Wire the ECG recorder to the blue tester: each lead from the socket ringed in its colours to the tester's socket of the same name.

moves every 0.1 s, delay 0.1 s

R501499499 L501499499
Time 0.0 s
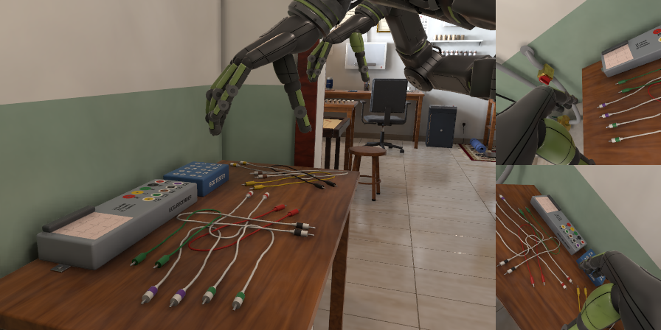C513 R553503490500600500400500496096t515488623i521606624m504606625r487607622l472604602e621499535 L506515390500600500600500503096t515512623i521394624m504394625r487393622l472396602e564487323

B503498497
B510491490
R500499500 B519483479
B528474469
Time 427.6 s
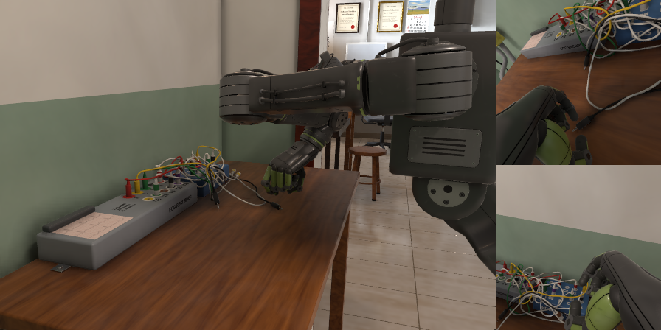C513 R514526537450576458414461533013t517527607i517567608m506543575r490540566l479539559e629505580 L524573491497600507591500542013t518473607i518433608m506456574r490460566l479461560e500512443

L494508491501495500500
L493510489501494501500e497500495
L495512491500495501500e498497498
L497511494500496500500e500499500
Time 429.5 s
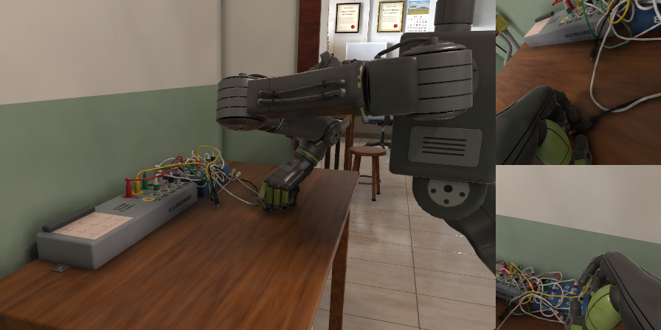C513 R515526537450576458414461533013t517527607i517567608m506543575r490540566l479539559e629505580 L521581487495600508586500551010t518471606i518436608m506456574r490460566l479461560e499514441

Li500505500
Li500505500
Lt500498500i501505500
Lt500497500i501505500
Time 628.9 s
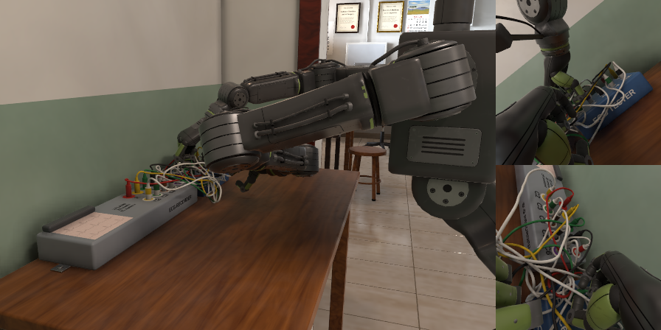C513 R466564518488599510413495452000t518535603i519559602m507542570r490540563l479539557e558505560 L492566509443574535564567462022t517479606i517427607m506457575r490460566l479461559e495528420

R501487497t498482505i497518506m500501504 L509488494e498493501
R501488498t498479505i497519505r500500502 L511487494
R501488498t498487502i498512503l500500501 L511485493
R502487497t499494501r500500501 L512484493
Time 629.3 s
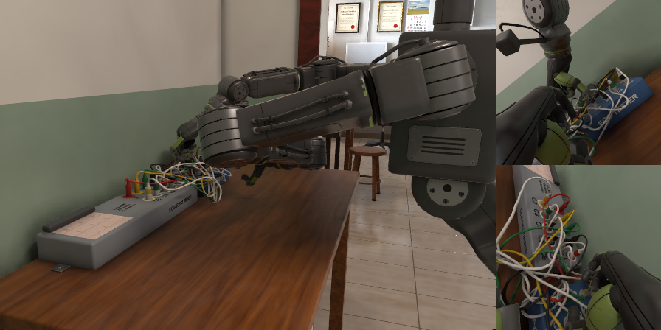C513 R466559517488599510413494452028t516517609i516577609m507543574r490540565l479539559e558503560 L495561506443574535564567462022t517479606i517427607m506457575r490460566l479461560e494526420

R503485497 L512485493
R504483497 L511486493
R505481496 L508489495
R505480495e501487500 L505494497e499497501
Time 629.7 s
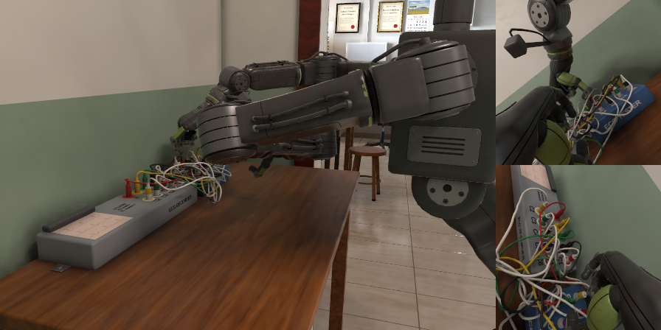C513 R467553516488599510413494452033t515514609i515580610m507543574r490540566l479539560e559500560 L500555504443574535564567462022t517479606i517427607m506457575r490460566l479461560e494524420

R506479495 L502497498e499496501
R506479495
R505481495
R505484496
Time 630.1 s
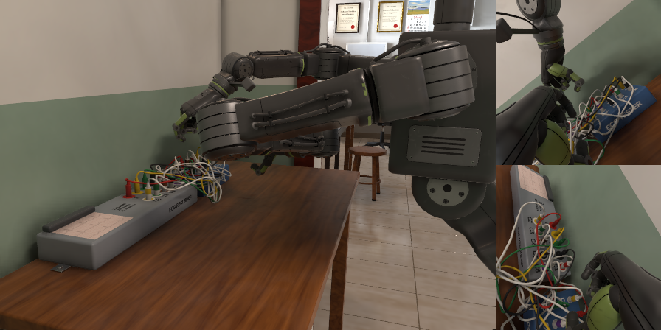C513 R469544514488599510413494452033t515514609i515580610m507543574r490540566l479539560e560495561 L501554503443574535564567462022t517479606i517427607m506457575r490460566l479461560e493523421

R504488497
R503492498
R501496498
hold
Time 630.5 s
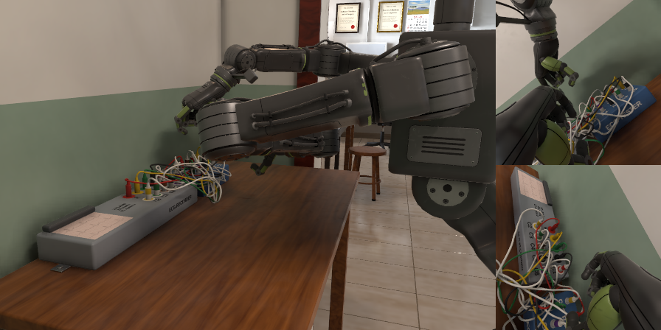C513 R470540513488599510413494452033t515514609i515580610m507543574r490540566l479539560e561493561 L501554503443574534564567462022t517479606i517427607m506457575r490460566l479461560e493523421

R501499499
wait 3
L501499500
L502499500
hold
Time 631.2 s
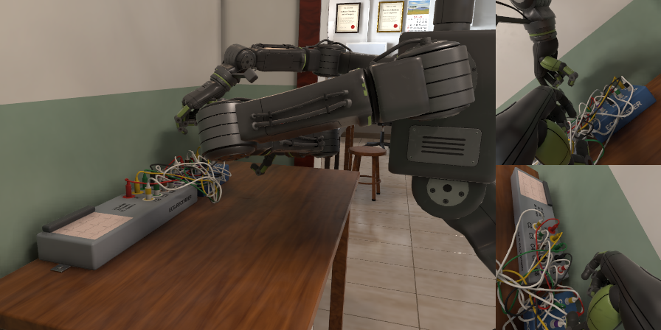C513 R470540513488599510413495452033t515514609i515580610m507543574r490540566l479539560e561493561 L501554503443574534564567462022t517479606i517427607m506457575r490460566l479461560e493523421

hold
hold
R504498502500502500500 L501496496500500499500
R508498507499504501500 L501492492499500498500
R515497514498507502500 L502486486498500497500
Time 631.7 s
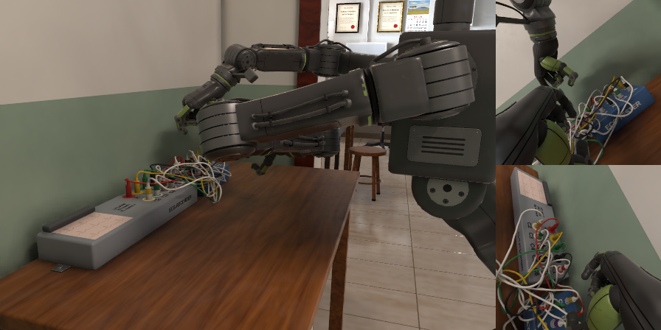C513 R470540514488599510412495452033t515514609i515580610m507543574r490540566l479539560e561492562 L501554503443575535564567462022t517479606i517427607m506457575r490460566l479461560e493523421

R521496521497510502500 L503480481498501496500
R526495527496512503500 L503475476497501495500e492483479
R529495530495514503500e537499522 L501472473496500494500e492478477
R531495531495515503500 L497474471496500493500
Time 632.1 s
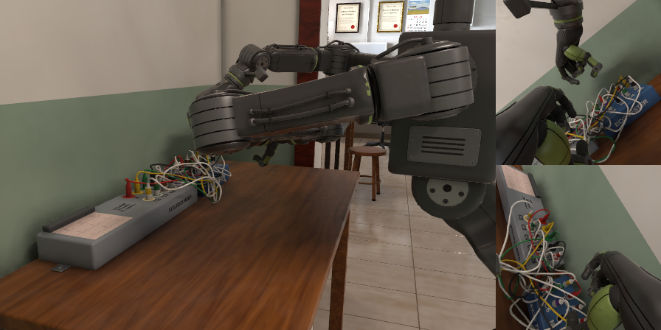C513 R478539522486599508407490465033t515514609i515580610m507543574r490540566l479539560e572493569 L502547495448579533567561459022t517479606i517427607m506457575r490460566l479461560e491518414

R531495531496515503500 L491479469496501493500
R531496531496514503500 L483486468495501493500
R530495530495514503500 L475491468495501492500
R527495527496513502500 L470495468495501492500e508484440
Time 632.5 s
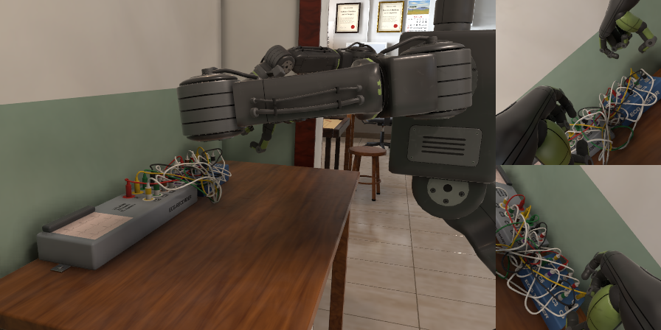C513 R491537536482598504402483488033t515514609i515580610m507543574r490540566l479539560e589494578 L498538482456586527573551454022t517479606i517427607m506457575r490460566l479461560e489511397

R523496523497511502500 L468497468495501492500
R516497516498508501500 L466498468495501492500
R510498510498505500500e513499502 L466499468495501492500
R505499504499502500500e507498501 L466499467496501492500
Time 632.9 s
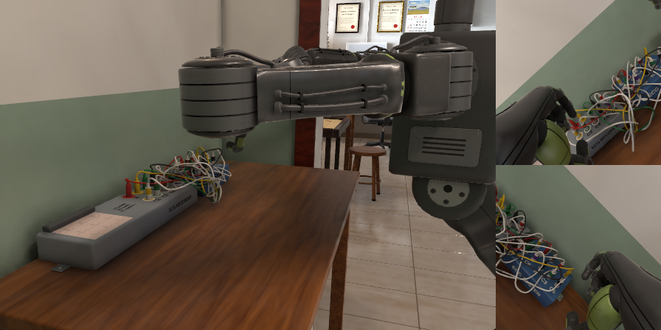C513 R501536547479598502402479505033t515514609i515580610m507543574r490540566l479539560e603496581 L485537469468592521577538450022t517479606i517427607m506457575r490460566l479461560e494506373

R502499501e502498500 L467499468496501492500
L471499472496500493500
L476498477496500494500
L483499483497501496500
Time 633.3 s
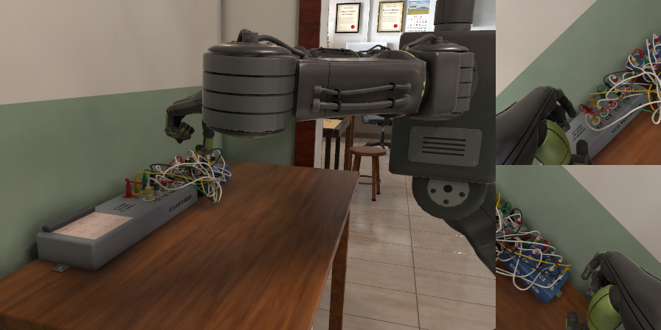C513 R502536548479598501402479507033t515514609i515580610m507543574r490540566l479539560e604495581 L471537456479597515580526447022t517479606i517427607m506457575r490460566l479461560e502502358

L490499489
L496498495500500499500
L499499498
hold
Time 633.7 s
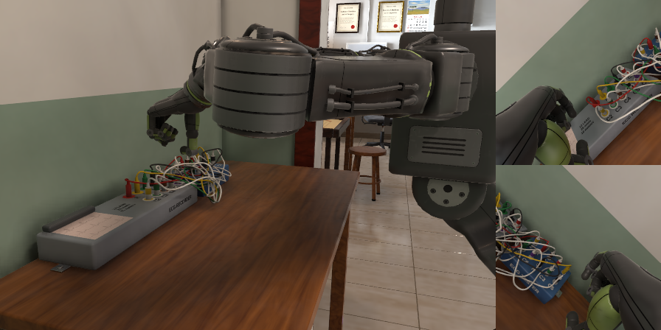C513 R502536548479598501402479507033t515514609i515580610m507543574r490540566l479539560e604495581 L466537450483598513581521445022t517479606i517427607m506457575r490460566l479461560e505502354

hold
hold
hold
hold
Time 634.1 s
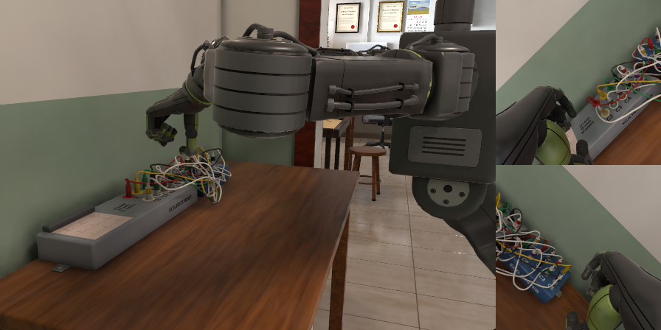C513 R502536548479598501402479507033t515514609i515580610m507543574r490540566l479539560e604495581 L466537450484598513581521445022t517479606i517427607m506457575r490460566l479461560e505502354

hold
hold
hold
hold
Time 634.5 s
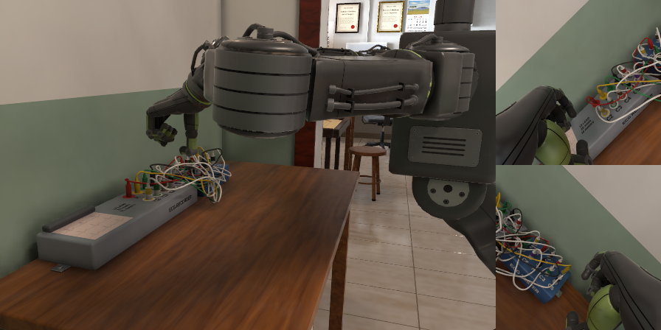C513 R502536548479598501402479507033t515514609i515580610m507543574r490540566l479539560e604495581 L466537450483598513581521445022t517479606i517427607m506457575r490460566l479461560e505502354

done
